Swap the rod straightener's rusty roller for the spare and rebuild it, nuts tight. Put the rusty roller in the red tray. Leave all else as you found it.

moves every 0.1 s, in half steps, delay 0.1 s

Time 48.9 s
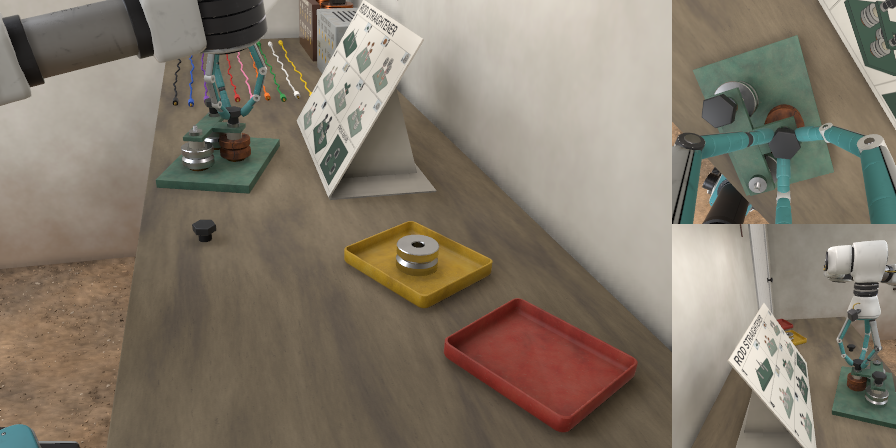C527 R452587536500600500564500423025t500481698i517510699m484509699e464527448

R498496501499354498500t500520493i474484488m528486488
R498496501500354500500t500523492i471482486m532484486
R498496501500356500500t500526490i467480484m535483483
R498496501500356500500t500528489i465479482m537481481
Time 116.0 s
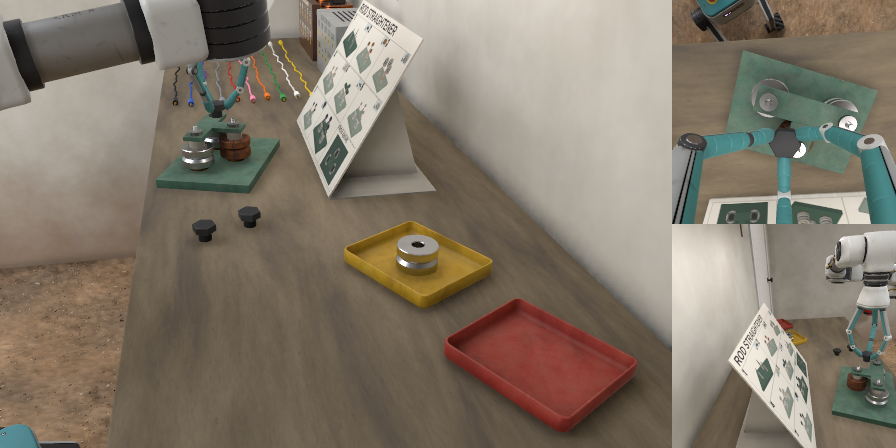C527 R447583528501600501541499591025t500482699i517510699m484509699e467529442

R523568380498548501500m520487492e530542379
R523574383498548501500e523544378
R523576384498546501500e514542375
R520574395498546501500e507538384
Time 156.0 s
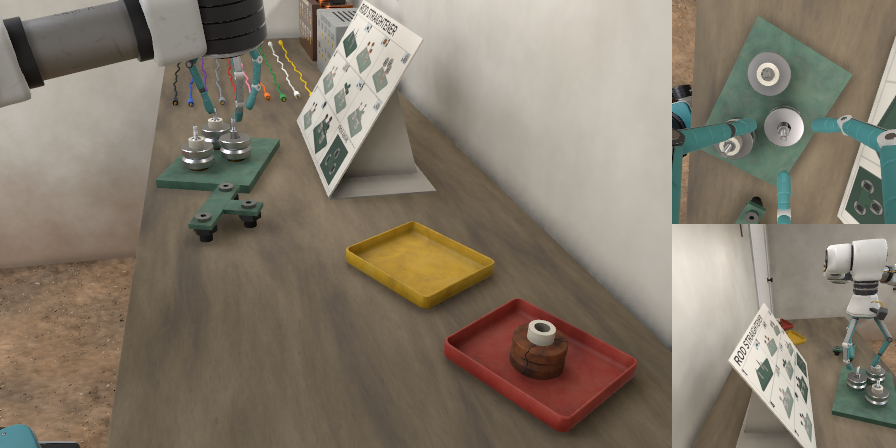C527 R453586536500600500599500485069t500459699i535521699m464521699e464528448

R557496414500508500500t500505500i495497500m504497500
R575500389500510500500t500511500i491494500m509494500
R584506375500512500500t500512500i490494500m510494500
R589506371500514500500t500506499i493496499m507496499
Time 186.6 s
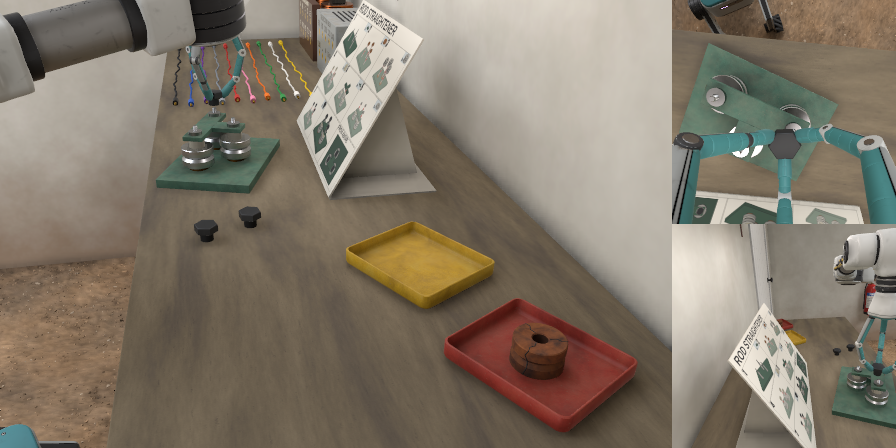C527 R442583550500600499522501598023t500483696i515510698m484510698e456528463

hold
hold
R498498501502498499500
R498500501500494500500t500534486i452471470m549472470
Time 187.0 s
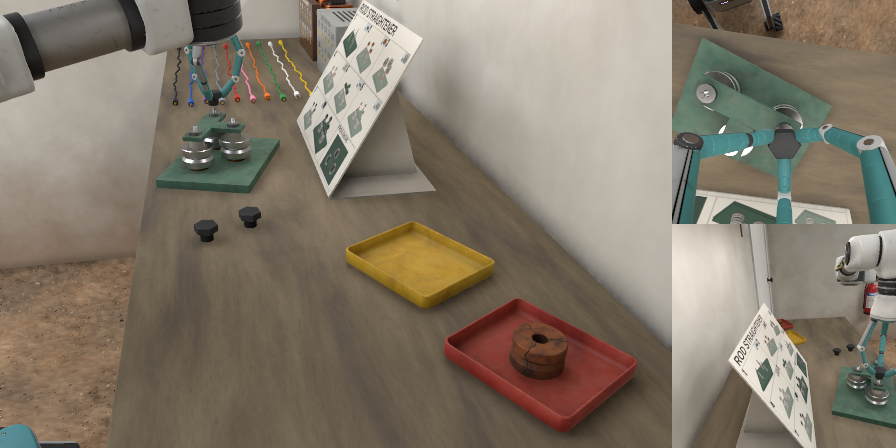C527 R441583551500600500519500598023t500482697i515510698m484510698e455528465

R498504501500492500500
R497508499499492498500
R497512499
R497512499t500533486m548472470
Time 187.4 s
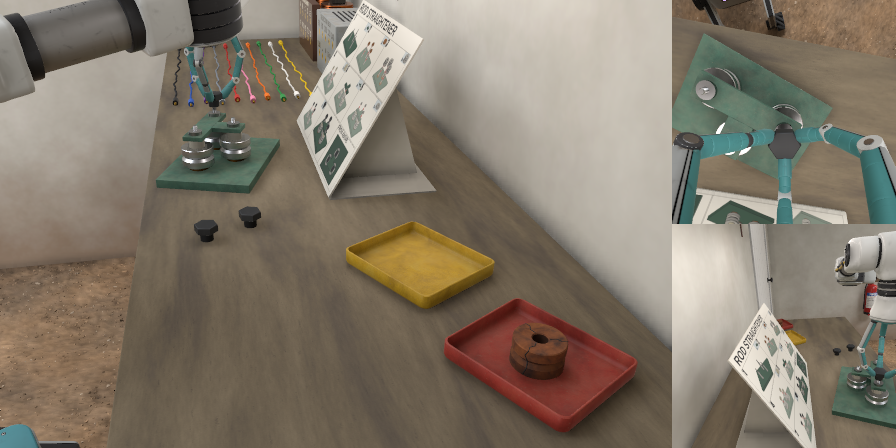C527 R441585552500600500515500599023t500483697i516510698m485510698e455529465

R497510499
R497508499500508500500
R497504499500546500500
R498502501500592500500t500535485i451471468m549472469
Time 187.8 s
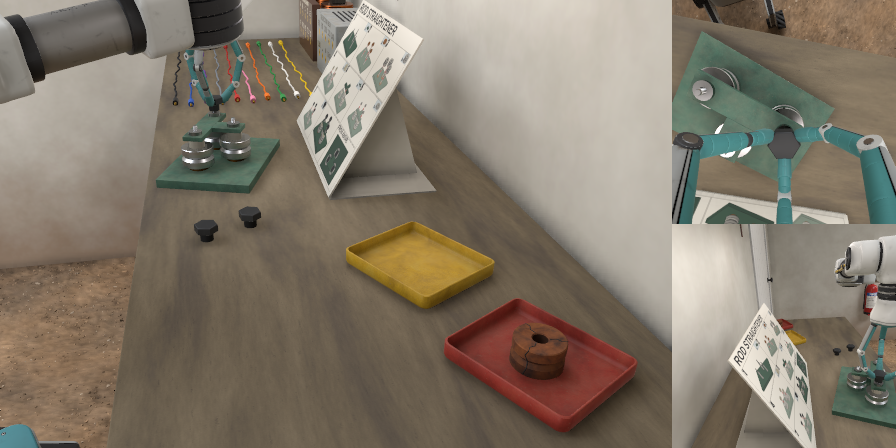C527 R441586551501600500517500599023t500482697i516509698m485510698e455529465

R498502501500626500500t500536485i449471468m549471469
R498502501500642500500
R498502501500646500500t500537484i448471467m550470468
R498502501500646500500
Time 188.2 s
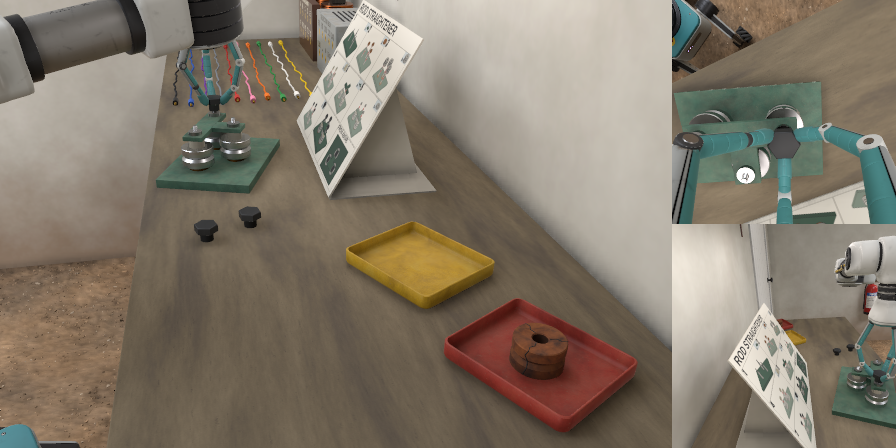C527 R441586551501600500575499566023t500482697i516509698m485510698e455529465

R498502501500646500500
R498502501500646500500
R498502501501646502500
R498502501501646502500
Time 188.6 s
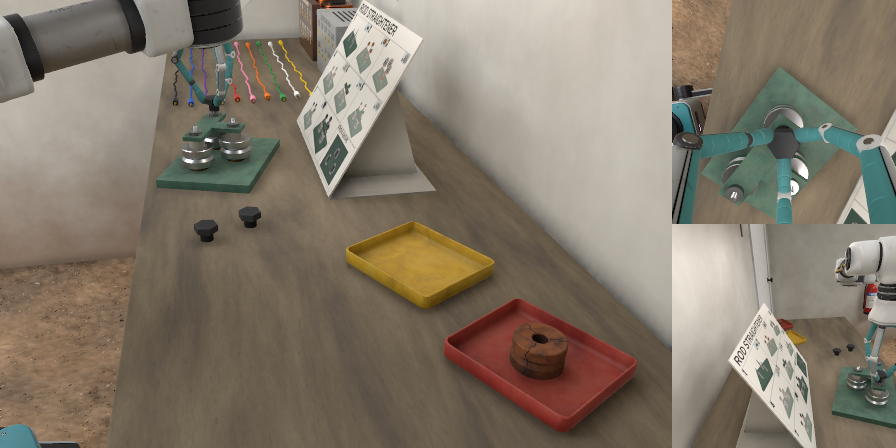C527 R441586551501600500599499488023t500482697i516509698m485509698e455529465

R498502501500646500500e499492498
R498502501500646500500
R498502501500648500500i449472467m549471468
R498502501500648500500t500536485
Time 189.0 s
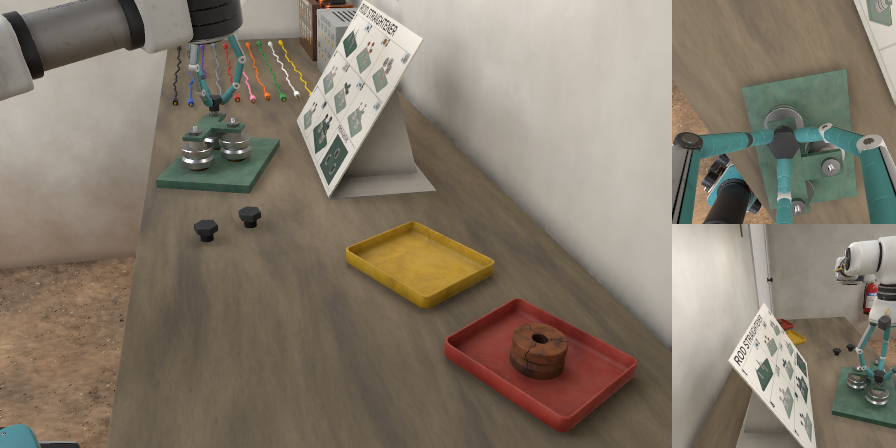C527 R441586551500600500558500418023t500482697i516509698m485509698e455528465

R498502501500646500500
R498502501500646500500t500537484m551470467
R497502499502646499500i448471466
R497502499502646499500
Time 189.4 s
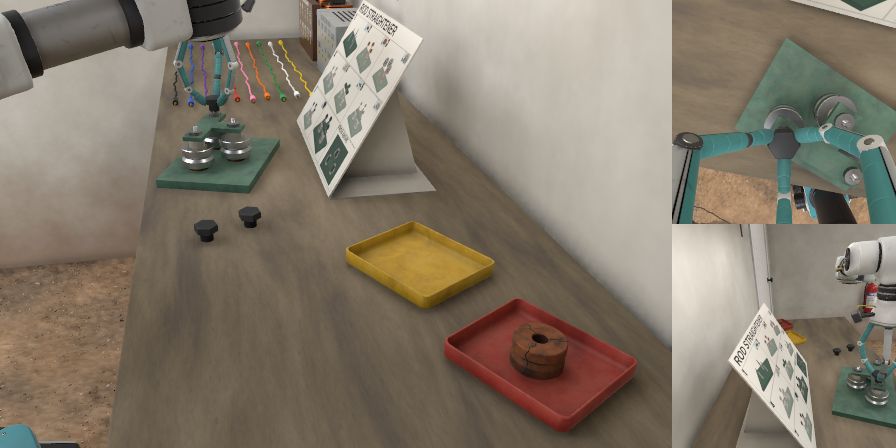C527 R441586551500600500468500405023t500482697i515509698m485509698e455527464

R498502501500646500500
R498502501500646500500
R498502501500648500500
R498502501500646500500
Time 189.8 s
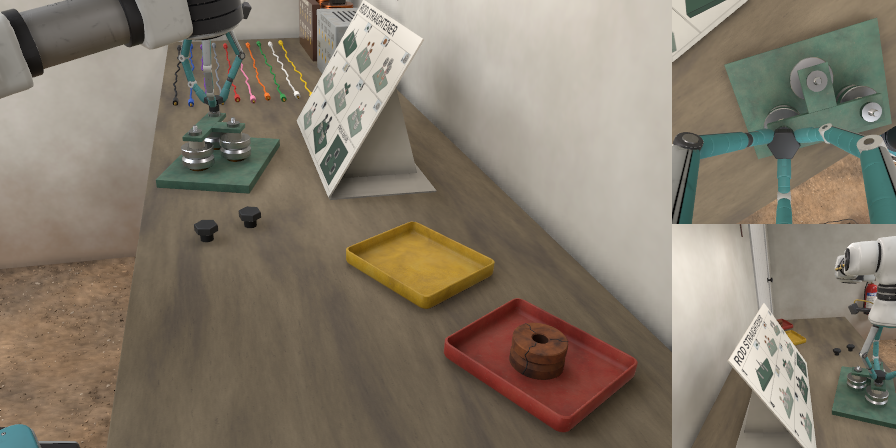C527 R441586551500600500408500461023t500482697i515509698m485509698e455526464

R498502501500646500500
R498502501500644500500
R497502499499630498500
R497502499499608498500
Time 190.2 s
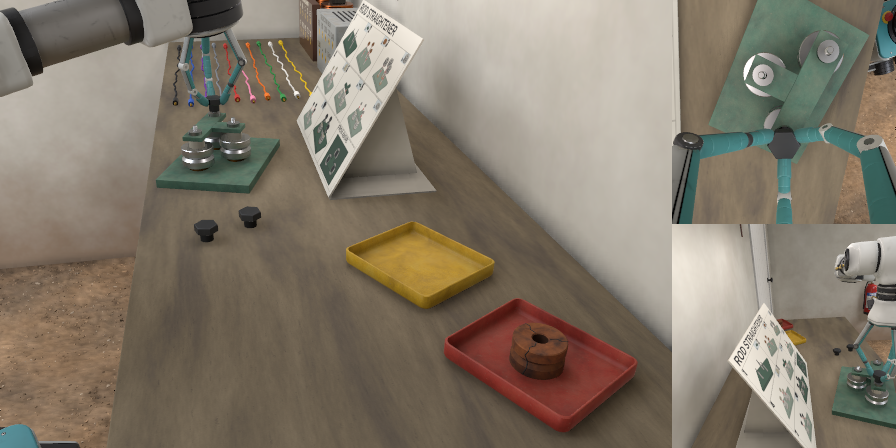C527 R441587552500600500405500532023t500482697i515509698m485509698e455525464

R498502501499570498500
hold
hold
R497502499500504500500
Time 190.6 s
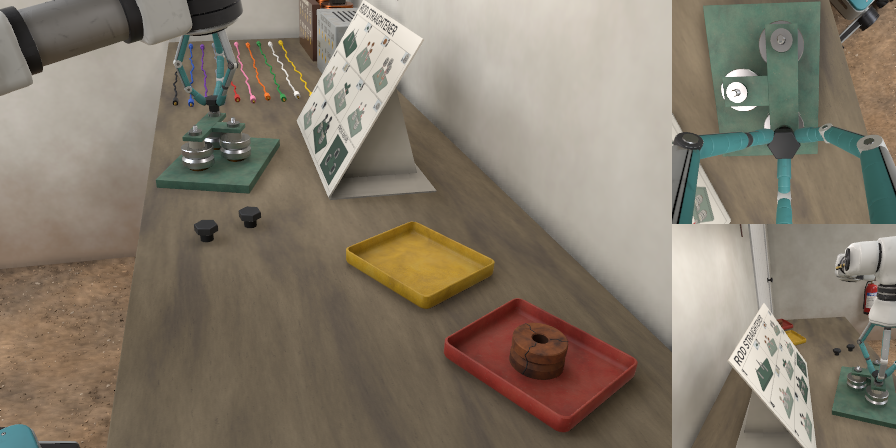C527 R441587552500600500424500565023t500482697i515509698m485509698e455525464

hold
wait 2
Rt500519494i471484487m528483487
R498502501499498498500t500501500i500500501m500500501
R498502501499496498500t500499500i501500500m499500500
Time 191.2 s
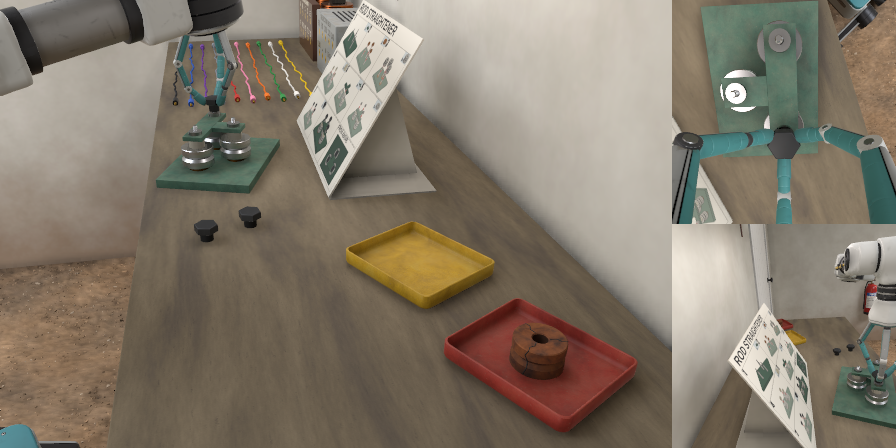C527 R441587551500600500425499566024t500482697i515509698m484509698e455525464

Rt500499500i501501500m499501500
R498502501500496500500t500499499i501500499m499501499
R497500499500488500500t500498500i501501500m499501500
R497498499500450500500t500497500i502501500m498501500
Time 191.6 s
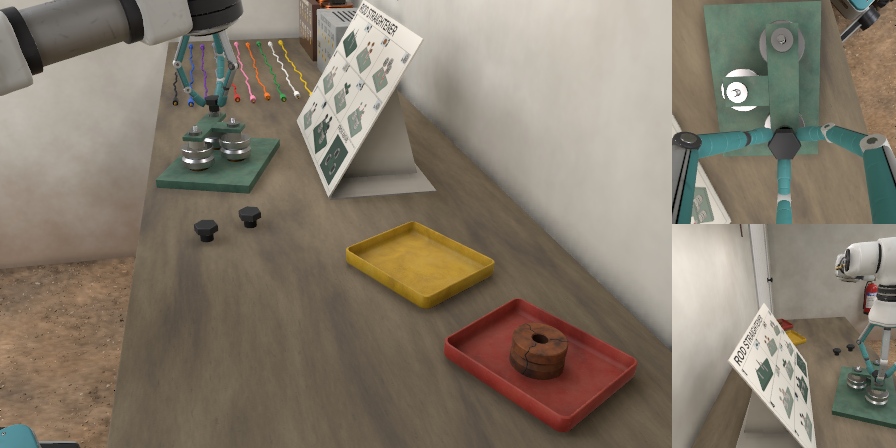C527 R441587552500600500423500564030t500479697i519511698m482511698e455525464

R496498500500406500500
R496498500499374498500t500500499
R496498500499360498500t500499501i503501501m497502501
R496496500499356498500t500498501
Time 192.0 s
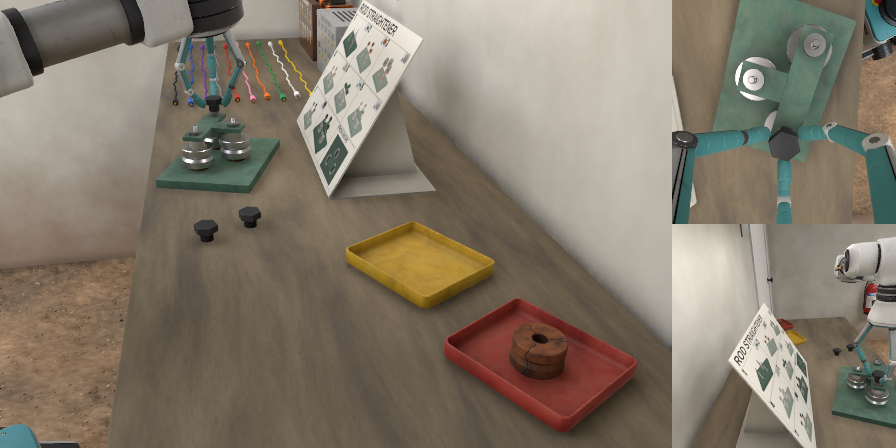C527 R441587551500600500404500528034t500477697i520512698m480512698e455525464

R497496499500354500500i502501500m498502500
R498498501500356500500t500498501i502501500m498501500
R498498501500356500500t500497501
R498498501500356500500
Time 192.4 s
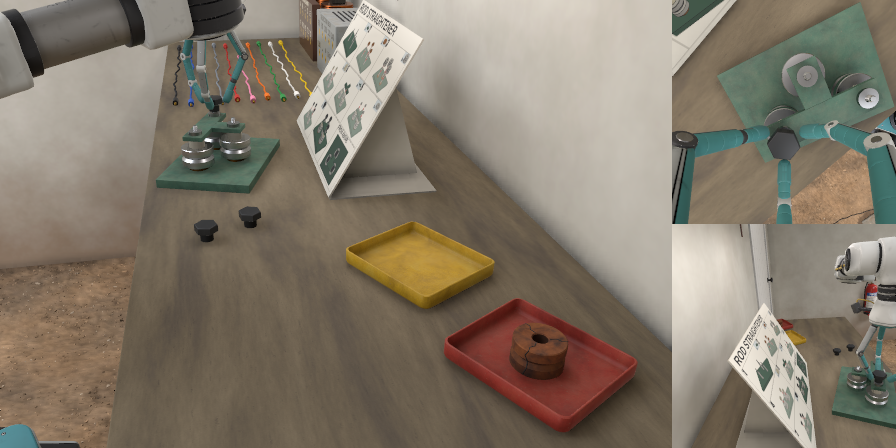C527 R441587551500600500415500447039t500475698i523513699m477514699e455526464

R496496500500354500500m499500501
R496498500500354500500
R496498500500356500500
R497498499499356498500
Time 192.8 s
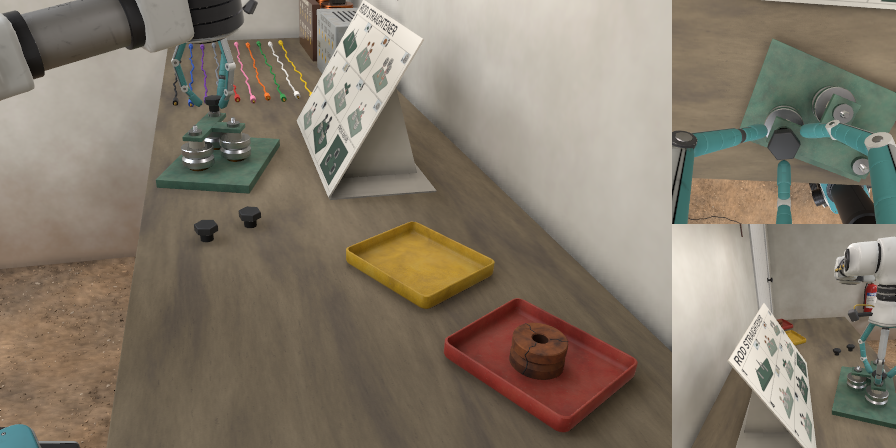C527 R441587551500600500482500402043t500472699i524514699m476514700e455527464

R498496501499356498500
R497496499500354500500
R498496501500356500500
R497498499500356500500
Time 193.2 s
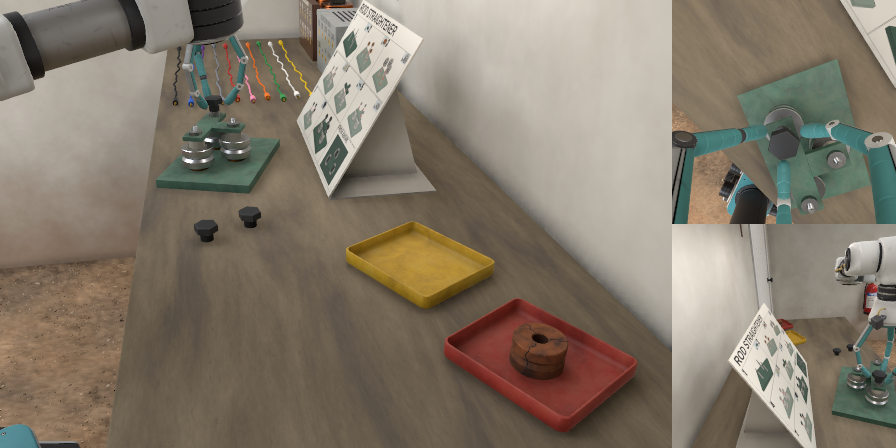C527 R441586552500600500561500421043t500472699i524514699m476514700e455528465

R497498499500356500500
R496498500500354500500
R496496502500354500500
R498496501500356500500
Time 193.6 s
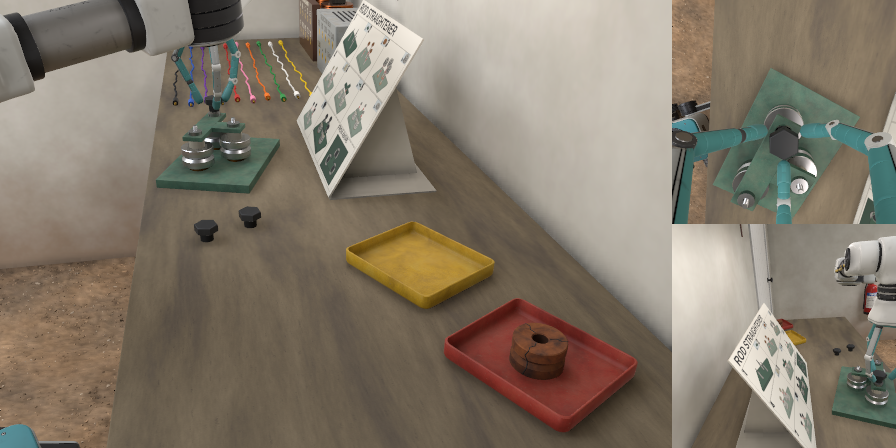C527 R441586551500600500600500492043t500472699i524514699m476514700e455528464

R498498501500356500500
R497498499500356500500
R497498499499358498500
R497498499499374498500
